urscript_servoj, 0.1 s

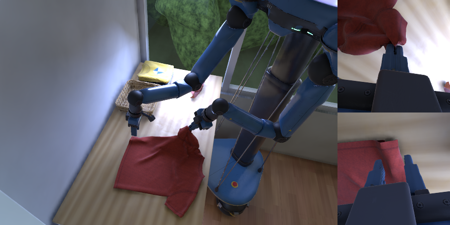R joints 2 30 72 2 -95 40, 634 -230 75, 11 3 -99, -66 -75 -10, 35. L joints -41 -4 121 4 -89 31, 385 -72 116, 30 -37 -88, -25 -92 30, 3. Torso joints 681. Base. Camera 883 456 1036, -37 -55 -75, -85 52 3
servoj([0.0408, 0.5153, 1.2609, 0.0351, -1.6642, 0.6907]) # right
rq_move(159) # right
servoj([-0.7173, -0.0620, 2.1044, 0.0765, -1.5533, 0.5341]) # left
rq_move(248) # left
set_torso([0.681])
set_base([0.000, 0.000, 0.0000])

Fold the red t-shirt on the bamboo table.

servoj([0.0416, 0.5156, 1.2522, 0.0353, -1.6561, 0.6854]) # right
servoj([-0.7255, -0.0596, 2.0970, 0.0686, -1.5533, 0.5496]) # left
rq_move(255) # left
set_base([0.000, 0.000, -0.0004])
